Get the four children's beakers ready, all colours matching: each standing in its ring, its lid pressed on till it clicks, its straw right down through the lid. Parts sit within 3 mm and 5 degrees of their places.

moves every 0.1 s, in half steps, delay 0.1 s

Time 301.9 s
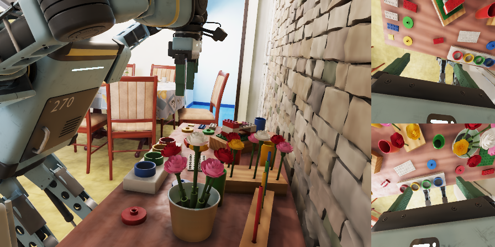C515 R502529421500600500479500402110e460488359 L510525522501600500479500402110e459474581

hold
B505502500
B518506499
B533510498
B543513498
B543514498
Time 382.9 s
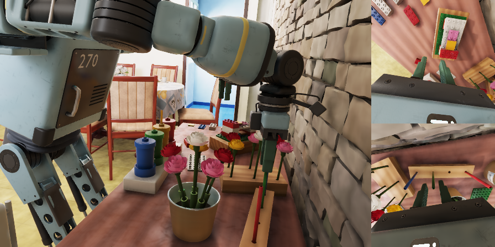C515 R549566386500600500483500401028e479493361 L543549516501600500544500410032e498484578

hold
hold
R500500500500500500479
hold
hold
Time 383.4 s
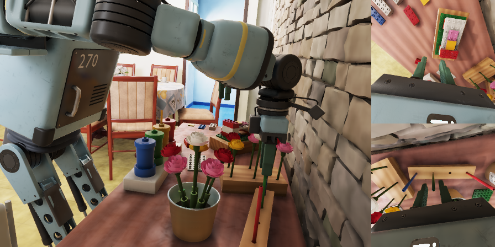C515 R549566386500600500484500401027e479493361 L543549516501600500544500410032e498484578

hold
R500496500
R500474500
R500450500500500500497
R493430506
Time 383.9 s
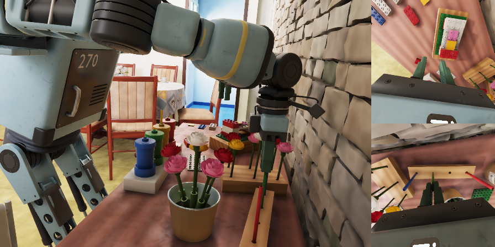C515 R549564386500600500484500401006e479492361 L543549516501600500544500410032e498484578

R483426515
R467434533500500500508
R448448548
R433458561501500502500
R428466566
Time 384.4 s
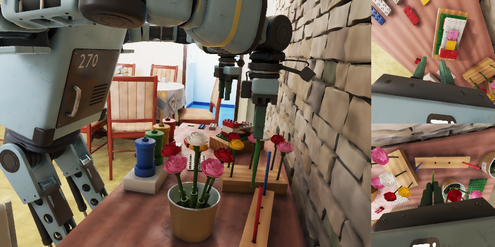C515 R542547393501600500484500401006e475482356 L543549516501600500544500410032e498484578

R425468571e489470490
R427468569
R425468571
R425470571
R425468571
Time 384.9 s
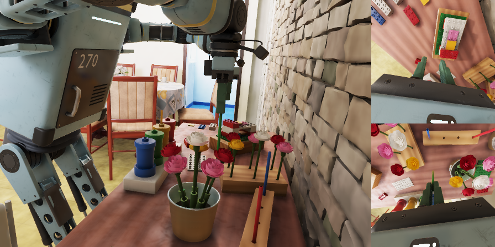C515 R522538411501600500484500401006e473475353 L543549516501600500544500410032e498484578

R427468570
R427468569501500502507e508468525
R425470569
R427478569
R432490563
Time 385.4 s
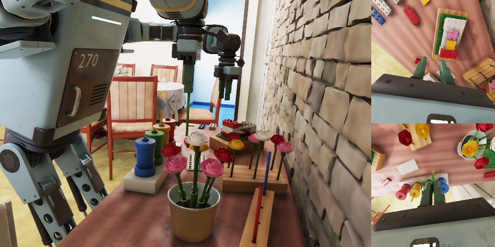C515 R502529429500600499484499401006e475467359 L543548516501600500544500410032e498483578

R445498551
R461502539
R479504522
R491502506
hold
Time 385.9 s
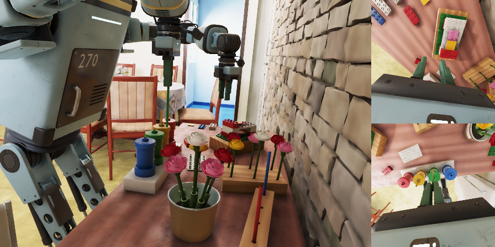C515 R490528441500600499484499401006e478465367 L543549516501600500544500410032e498483578

hold
R483504505e499490502
R463506508
R457508509
R463510510
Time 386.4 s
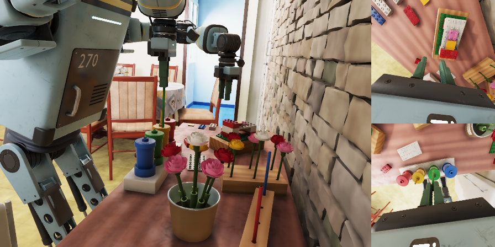C515 R486529442500600499484499401006e478464367 L543549516501600500544500410032e498483578

R479514506
R490514501
R498518499
R500522500
R500516500
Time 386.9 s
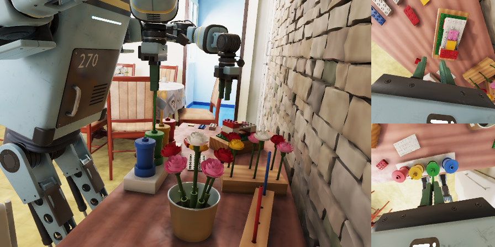C515 R480533443500600499484499401006e479466368 L543549516501600500544500410032e498483578

hold
hold
hold
R500520500
R500544500
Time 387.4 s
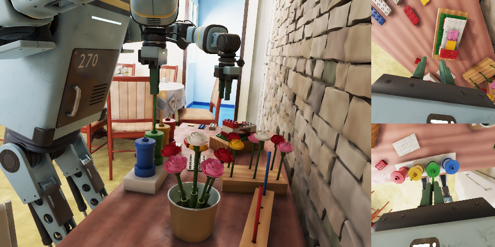C515 R480536443500600499484499401006e480467368 L543549516501600500544500410032e498483578

R500566500
R499578498
R499578498e510540508
R500570500
R500548500
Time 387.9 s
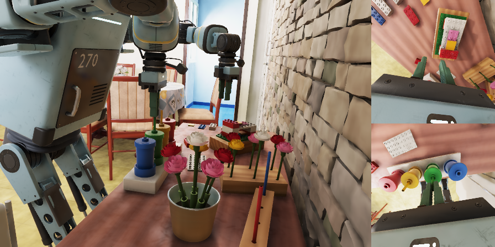C515 R480553443500600499484499401006e482476370 L543549516501600500544500410032e498483578

R499528498
R501512498
R502510499500500500516
hold
hold
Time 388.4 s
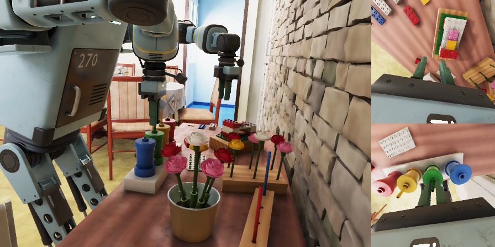C515 R480558443499600500484499401020e483480370 L543549516501600500544500410032e498483578

R500498500
R498494501
R500474500
R504450499
R513432493
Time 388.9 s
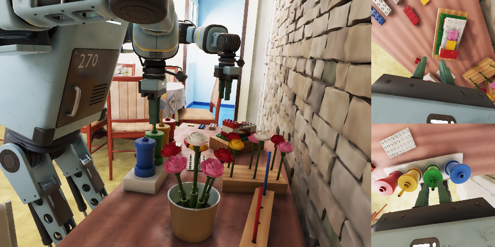C515 R480555443500600500484500401022e483479370 L543549516501600500544500410032e498483578

R525430485500500500506
R545448474
R563472465
R581496454e484500469
R588512448e487508474
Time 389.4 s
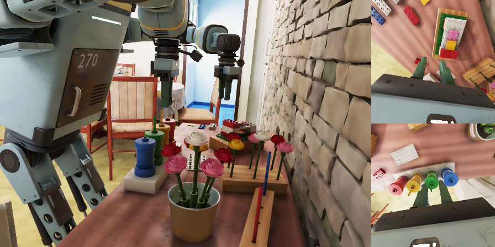C515 R492542437500600500484500401028e479472364 L543549516501600500544500410032e498483578

R592520447
R592522447
R594518447
R593518445499500498500
R592520447
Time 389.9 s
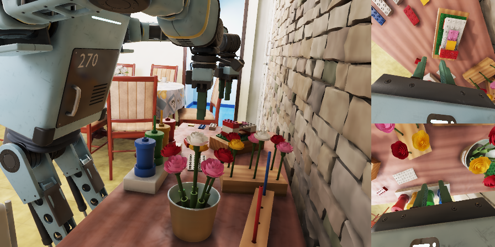C515 R516547423499600500484500401028e477477359 L543549516501600500544500410032e498483578

R592520447
R592518449e514516521
R590518450e518516528
R590518450
R586518451
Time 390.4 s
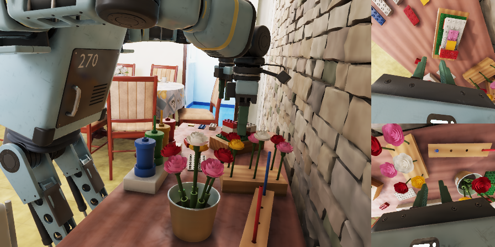C515 R541552408499600500484500401028e480482363 L543549516501600500544500410032e498483578

R571514461
R551510472
R528504487
hold
hold
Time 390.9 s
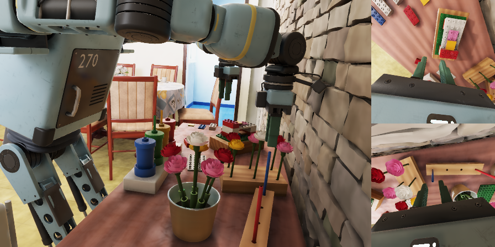C515 R555555400499600500484500401028e484488373 L543549516501600500544500410032e498483578

hold
R501516502
R499532502
R499544502
R501542502
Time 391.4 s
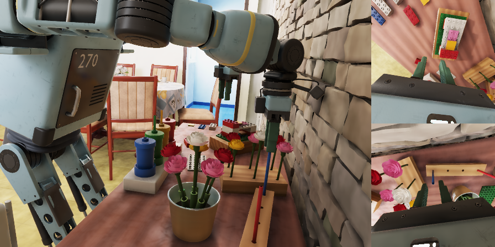C515 R555559401500600500484500401028e484490373 L543549516501600500544500410032e498484578

R499536502
R498524501
hold
hold
R502500499499500498479
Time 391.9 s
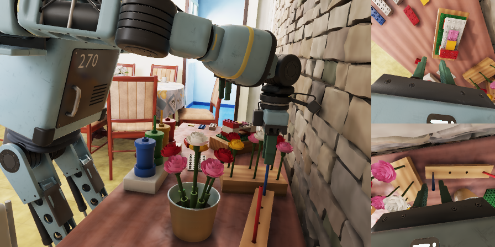C515 R554566401500600500484500401028e485494374 L543549516501600500544500410032e498484578

hold
R500500500
hold
R500496500
R500474500
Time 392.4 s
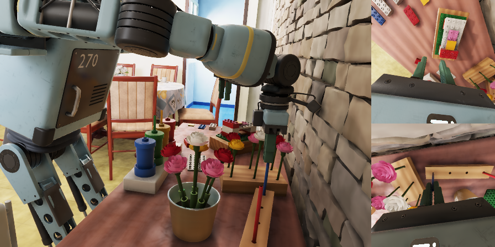C515 R555566401501600500484500401006e485494374 L543549516501600500544500410032e498484578

R498448501500500500497
R491428504
R475424508
R450432515501500502507
R425446521e471452445
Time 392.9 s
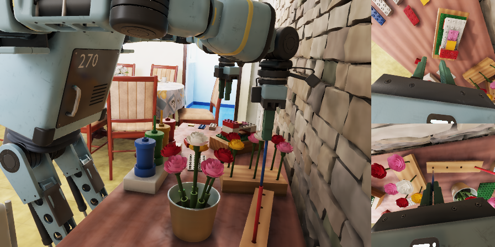C515 R551550402501600500484500401005e483486370 L543549516501600500544500410032e498483578

R408458526e467456444
R402460529
R401462532
R399464532
R400462530
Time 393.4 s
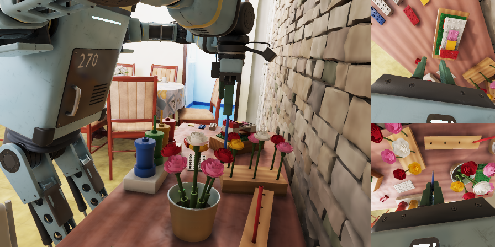C515 R526539409501600499484500401006e474475356 L543549516501600500544500410032e498483578

R400462530e473468474
R401462532e477468481
R401464532e477466483
R405474531
R409486530
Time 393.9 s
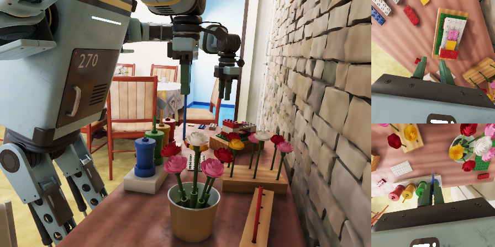C515 R500529417501600499484500401006e467467349 L543549516500600500544500410032e498483578

R424496524
R442504517502502501500
R470506510
R491502504501500502500
hold
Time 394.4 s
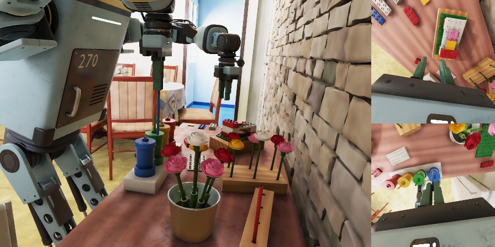C515 R485528422501600500483500401006e466464349 L543549516501600500544500410032e498484578

hold
R483504505
R463506508e499492502
R459508509
R467510509
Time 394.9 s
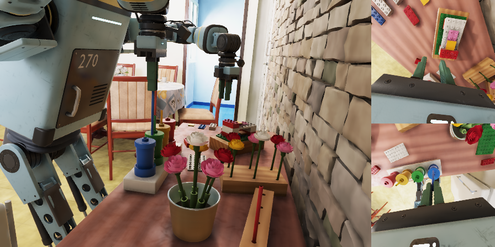C515 R479529423501600500484500401006e466463349 L543549516501600500544500410032e498484578

R479514506
R490516503
R498520501
R500522500
R500514500
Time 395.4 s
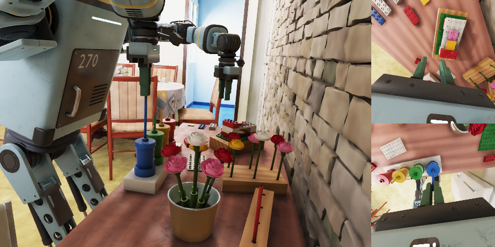C515 R476534424500600500483500401006e467466350 L543549516501600500544500410032e498484578

hold
hold
hold
R500520500
R500544500
R499566498e514536505
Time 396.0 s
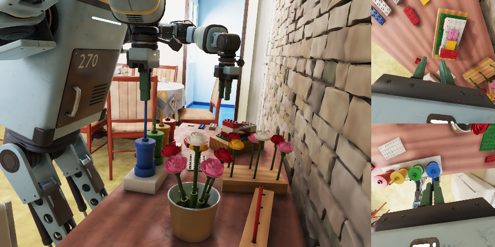C515 R476537424500600500484500401006e468467350 L543549516501600500544500410032e498484578

R499578498e514540505
R499578498
R500570500
R500552500
R502528499
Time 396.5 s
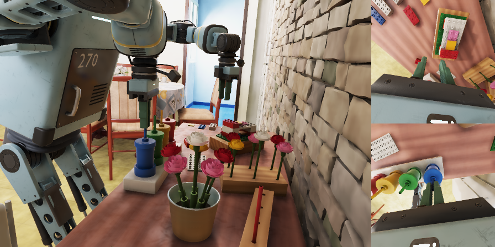C515 R476556424500600500483500401006e471478351 L543549516501600500544500410032e498483578

R502512499
R500504500
hold
R500500500
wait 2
R500502500
hold
R500504500
R500504500500500500516
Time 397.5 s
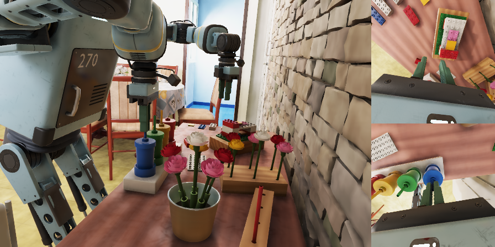C515 R476557424500600500483500401006e472480351 L543549516501600500544500410032e498483578

hold
hold
L500500500
R500496500
R500474500
R502450499
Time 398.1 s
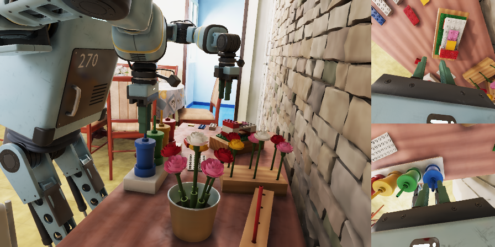C515 R476557424500600500483500401022e471479351 L543549516501600500544500410032e498483578

R512434489
R523432476500500500506
R540448455501502502500
R556468438
R566478427500502500500e457492462
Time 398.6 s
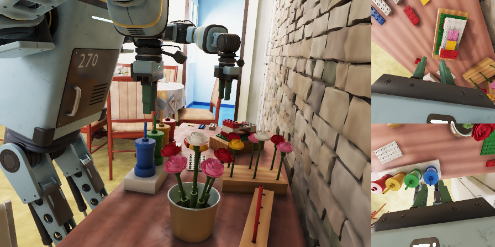C515 R482542417500600500483500402028e463472343 L543549516501600500544500410032e498483578

R571480422
R573482421
R573484421498502501500
R573488421
R574492419499502498500
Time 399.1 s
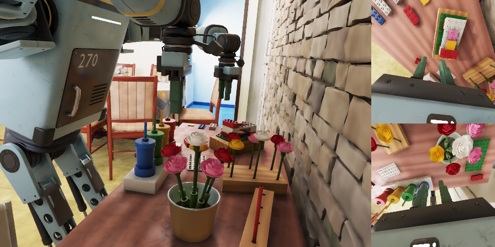C515 R499537399500600500482500402028e456472337 L543549516501600500544500410032e498483578

R574496419499502498500e495502495
R573498421e502500501
R570500426498502501500e510502508
R566506427
R563528432
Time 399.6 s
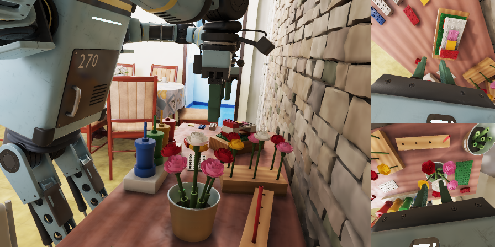C515 R519536377499600500480500402028e455473336 L543549516501600500544500410032e498483578

R558552437499502498500
R553566443
R547570449
R537562459
R526546475
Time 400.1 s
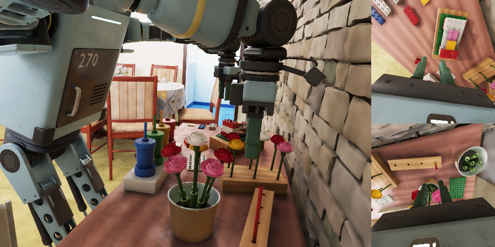C515 R534549360499600501479500402028e462481340 L543549516501600500544500410032e498483578

R515524488
R505508497
hold
hold
hold
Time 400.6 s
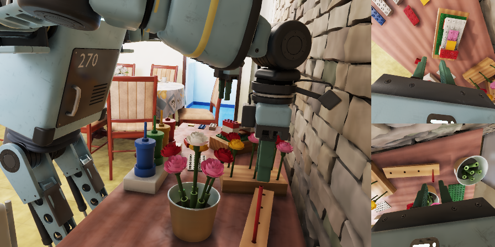C515 R538555357500600500479500402028e464485342 L543549516501600500544500410032e498483578

R500516500
R498532501
R498544501
R500544500
R500538500
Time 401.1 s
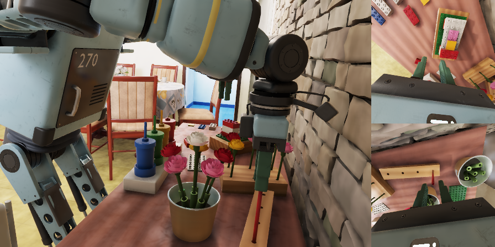C515 R537561357500600500478500402028e464488342 L543549516501600500544500410032e498483578

R501524502
hold
R500502500
R500500500500500500479
R500500500
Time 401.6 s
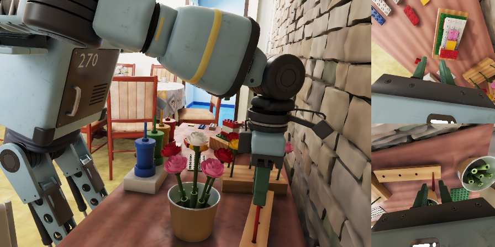C515 R537566357500600500479500402028e465491343 L543549516501600500544500410032e498483578

hold
hold
R500494500
R500474500500500500497
R501450502e497468497
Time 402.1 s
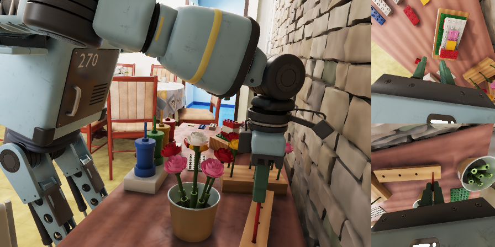C515 R537565357500600500479500402006e465490343 L543549516501600500544500410032e498483578

R503430510
R506422523500500500507
R513430550
R519442574
R519450590
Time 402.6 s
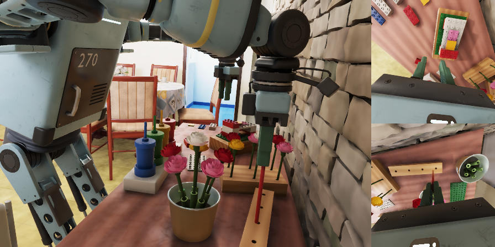C515 R539549362500600500478501402006e465482344 L543549516501600500544500410032e498483578

R516450595
R512452596
R510452595
R507452597e527468549
R500452597
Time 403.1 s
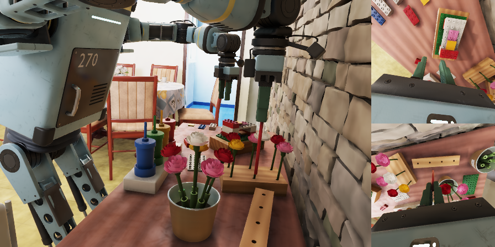C515 R543534390500600500479500402006e475473358 L543549516501600500544500410032e498483578

R496454596
R492456595
R486470597
R480486598
R472498600
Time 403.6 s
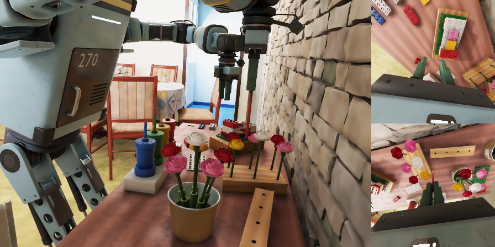C515 R541524413500600500479500402006e480468368 L543549516501600500544500410032e498483578

R466500602e514488546
R460502601e513486548
R455502598
R448502596
R443508591
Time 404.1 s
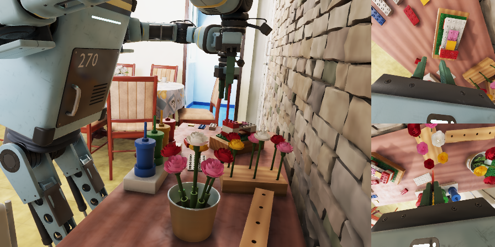C515 R532524440500600500479500402006e484465381 L543548516501600500544500410032e498483578

R438508586
R435510583
R428510581
R425510579e502490549
R424510575e500488548
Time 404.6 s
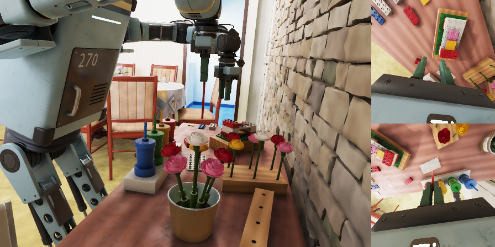C515 R515526463500600499479499402006e486464393 L543549516501600500544500410032e498483578

R426510567e499492546
R437508551e498492540
R452506537e497494530
R474502519
hold
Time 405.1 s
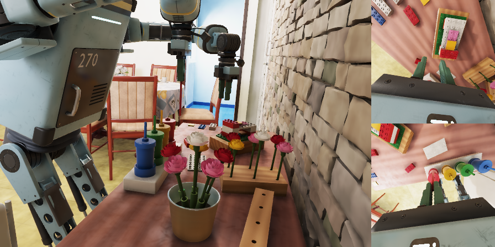C515 R496528480500600499479499402006e486462405 L543549516501600500544500410032e498483578

hold
hold
R483504505
R464508511
R458510513
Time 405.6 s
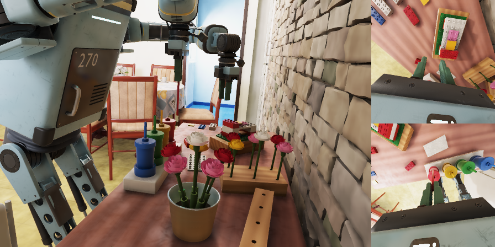C515 R495529480499600500479500402006e486462405 L543549516501600500544500410032e498483578

R466510511
R481512507
R492514502
R498518501
R500522500
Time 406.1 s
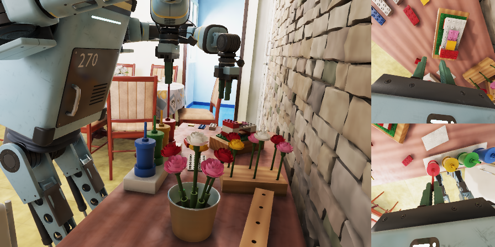C515 R488532482500600500479500402006e486462408 L543549516501600500544500410032e498483578

R500516500
hold
hold
hold
R500522500
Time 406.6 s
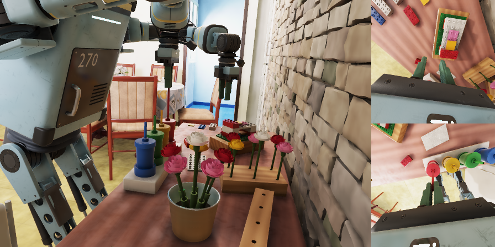C515 R488535482500600500479499402006e486464408 L543549516501600500544500410032e498483578

R500546500
R502568499
R501576498
R501572498
R500558500e504522507
